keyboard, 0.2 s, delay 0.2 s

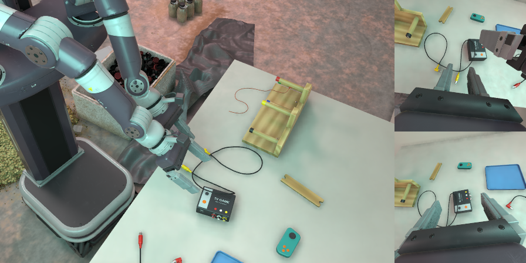R 58 958 587, 72 65 -23, -30 0 -95, 94. L 20 987 710, 62 71 -34, -48 0 -88, 36. Camera 1125, 4 80 60, 100 -6 0

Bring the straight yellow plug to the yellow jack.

R> f19 L> f19
